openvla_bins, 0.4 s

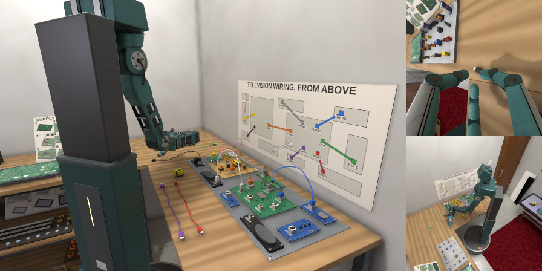R -261 96 1253, -69 60 39, 67 74 3, 23, tips 0 -20 152, 18 10 152, -17 10 152. Base. Camera 1294, -5 -96 -28

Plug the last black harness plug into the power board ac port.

114 150 138 127 104 121 41 128 128 128 128 128 128 128 128 128 128 128 128
